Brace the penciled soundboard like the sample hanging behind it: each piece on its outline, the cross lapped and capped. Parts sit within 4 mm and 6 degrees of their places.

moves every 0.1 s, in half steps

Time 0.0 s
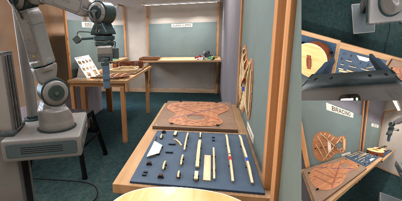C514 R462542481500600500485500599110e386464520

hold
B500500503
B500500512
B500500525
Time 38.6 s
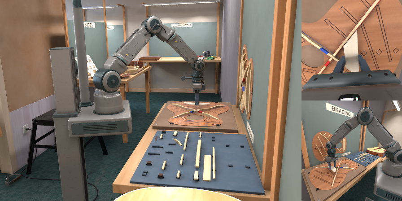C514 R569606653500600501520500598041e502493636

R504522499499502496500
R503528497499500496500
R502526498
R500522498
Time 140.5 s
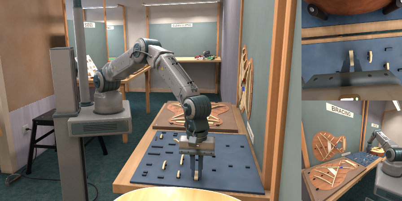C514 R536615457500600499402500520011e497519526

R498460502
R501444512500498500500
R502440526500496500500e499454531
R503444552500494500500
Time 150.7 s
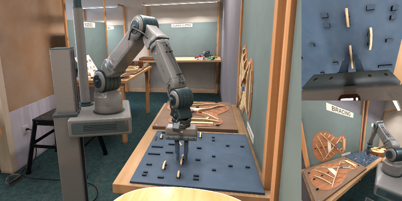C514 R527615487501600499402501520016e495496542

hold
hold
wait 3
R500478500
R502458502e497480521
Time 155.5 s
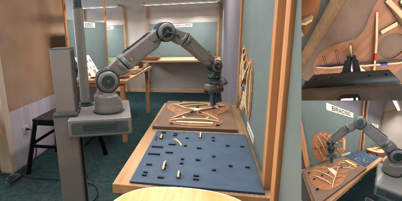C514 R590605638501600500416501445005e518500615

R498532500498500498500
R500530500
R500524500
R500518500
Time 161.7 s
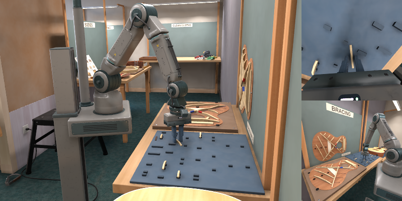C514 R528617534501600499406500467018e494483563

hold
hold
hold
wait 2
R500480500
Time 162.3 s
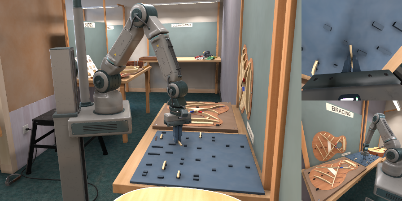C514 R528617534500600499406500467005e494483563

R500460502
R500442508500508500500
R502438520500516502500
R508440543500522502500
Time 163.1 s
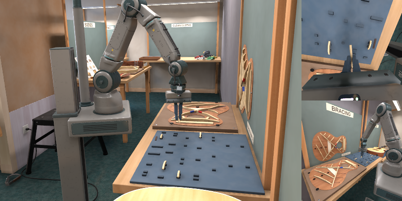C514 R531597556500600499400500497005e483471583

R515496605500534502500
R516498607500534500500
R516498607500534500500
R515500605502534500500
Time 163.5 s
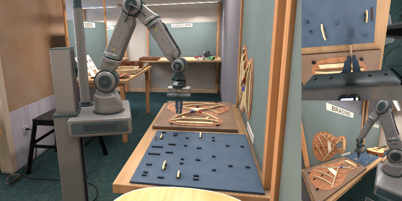C514 R534597579500600499402500522005e482470593

R515500605502534500500
R515500605500534500500
R516498607500534502500
R518500607500534500500
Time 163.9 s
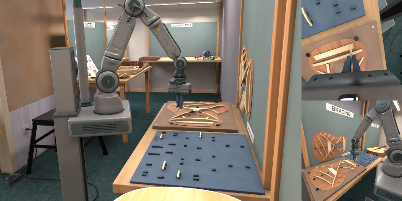C514 R538597602500600499411500546005e482470603

R517500605502534500500
R515500605502534500500
R515502605500534500500
R515508605500534500500
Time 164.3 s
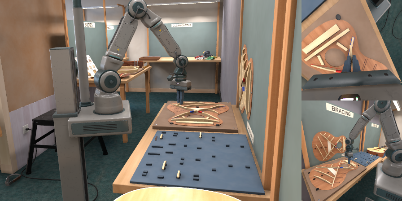C514 R541597625500600500425500566005e484472613

R517514603500532500500
R514522591500530500500e515524560
R511528575502526500500e516526556
R508528556502520500500e515524542
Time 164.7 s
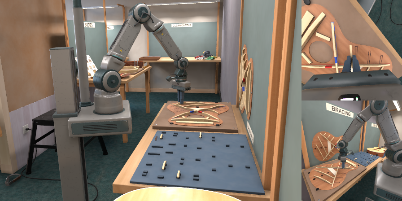C514 R543602643500600500440500580005e487477626

R506524538500514500500e512518528
R505516521500508500500
R502510510500504500500
R501504504
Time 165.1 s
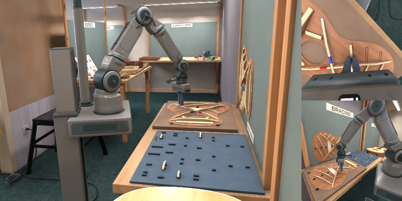C514 R544605647500600500445500583005e490480630

hold
hold
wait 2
R500510502500502498500
R499522504
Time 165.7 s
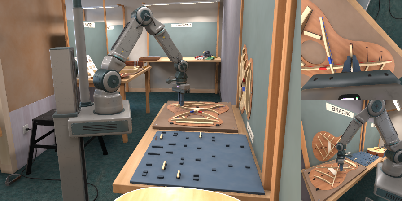C514 R544607648501600500445500584005e490481630

R498528502
R500528500502500498500
R500524500
R500520498
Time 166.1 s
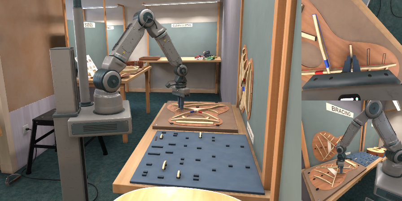C514 R544612648502600501445500584005e493483632

R500514500
R500510500
hold
hold
R500504500500500500513
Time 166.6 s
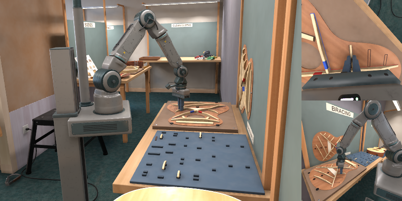C514 R544614648501600500445500584005e494484633

hold
R500502500
hold
hold
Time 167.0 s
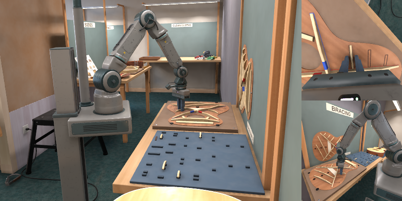C514 R544614648501600500445500584018e494485633

hold
R500480500
R500458498
R501444487500494500500
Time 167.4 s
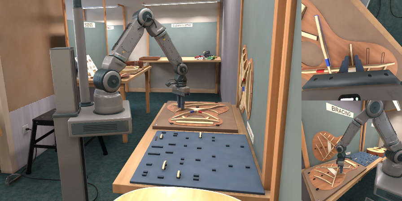C514 R544608648502600501445500584018e492482631

R504442472500488500500
R509448447500482500500
R510456424500478500500
R512470407500478500500
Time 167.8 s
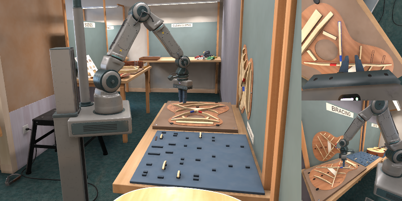C514 R546598635502600501434501575018e487476622

R512484399500476502500
R514494397500476502500
R515498394500476500500e511496457
R513500393500476500500
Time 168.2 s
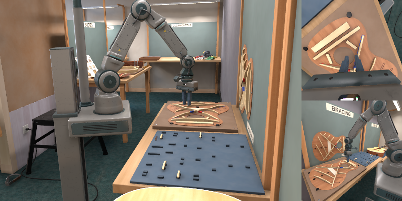C514 R549597615501600501423500564018e489474611

R513500395500476500500
R513500395500476500500
R513500395500474500500
R513502395500474500500
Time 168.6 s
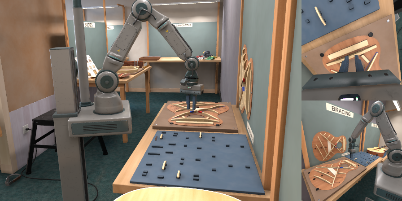C514 R552597590500600501412500547018e492475600

R515502394500476498500
R513504395500476498500
R514504397500476500500
R512508407498478500500
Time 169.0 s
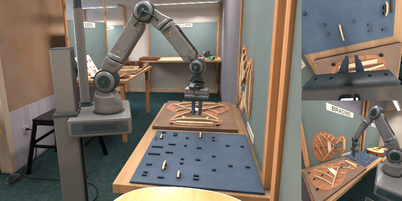C514 R555598567500600501405500531018e496477589

R510510418498482500500e519518465
R507510439500486500500e517516474
R507510456500490498500
R504508472500494498500
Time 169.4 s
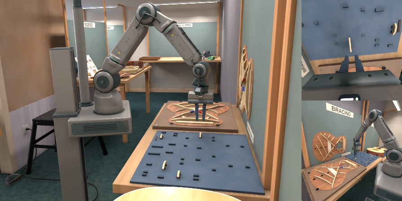C514 R557600555500600501402500521018e499480582

R503504485500496500500
hold
hold
hold
hold
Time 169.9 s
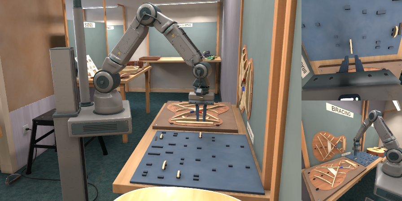C514 R557600554500600501402500520018e500481581

hold
R498514490
R496528482498500498500
R496534480
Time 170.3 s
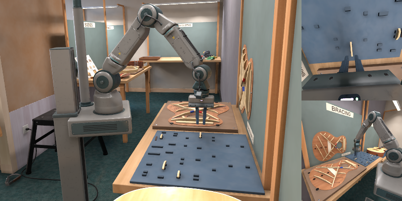C514 R556604552500600500402500520018e501482580

R495534485
R495538489
R498538492498500498500
R500532498
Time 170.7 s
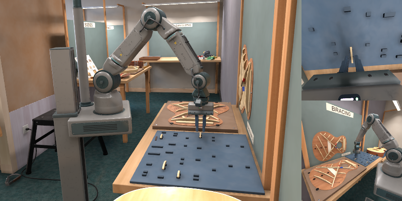C514 R556612549501600499402501520018e505486577

R500524500
R500516500
R500512500
hold
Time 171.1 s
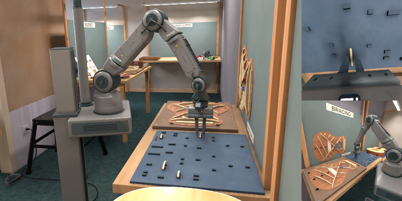C514 R556615550501600499402501520018e507488576

hold
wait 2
R500500500500500500482
hold
hold
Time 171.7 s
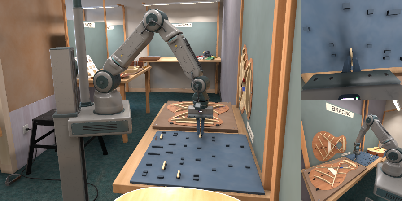C514 R556615550501600499402501520005e507488576

hold
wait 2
R500480500
R500460502
R498444511500506500500
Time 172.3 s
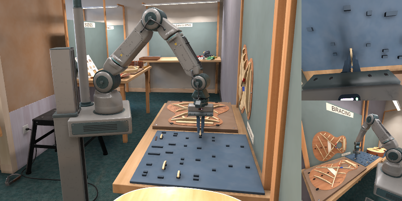C514 R556611550501600499402501520005e505486577

R497440523500510500500
R492444549500514502500
R487454572500516502500
R485468591500518502500
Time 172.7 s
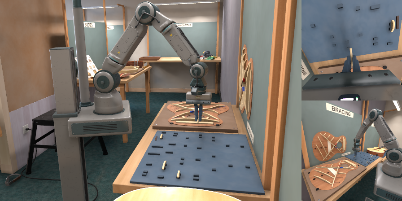C514 R554599559501600499405501530005e497479585

R485480600500520502500
R486492602500520502500
R484496602500520500500
R484498602500520500500e483490553
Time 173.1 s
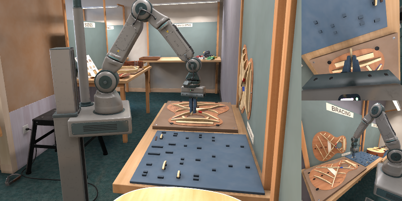C514 R551597581500600499410501543005e492475596

R484500602502520500500e485492551
R486500602502518500500
R484500602500518502500
R484498602500520502500
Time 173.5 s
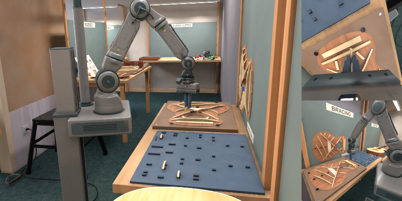C514 R547597603500600499417501556005e489473606

R484500602500520500500
R484500602500520500500
R484500602500520500500
R486500602502520500500
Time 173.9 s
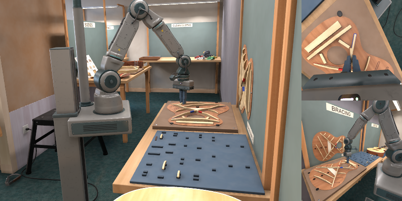C514 R544597625500600499426501567005e485473616

R486502602502518500500
R485506600502518500500
R485514598500520502500
R487522589500518502500
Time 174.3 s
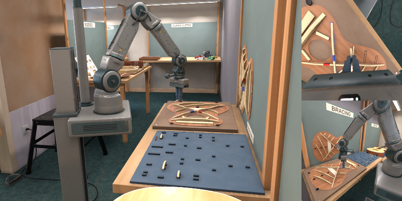C514 R541598644500600500435500576005e484476626

R490528576500516500500
R492528555502512500500
R494524538502508500500e503518532
R497516521
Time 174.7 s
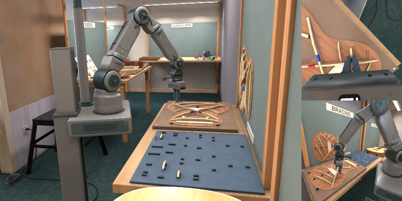C514 R539604659500600501444500583005e485480634

R498510511500502500500
R500504502500502500500
hold
hold
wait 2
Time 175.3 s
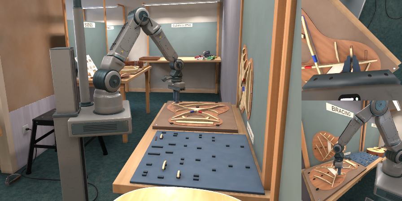C514 R538605661500600501445500583005e486481636

R500510502500500498500
R501522504
R500530502500502498500
R500528500
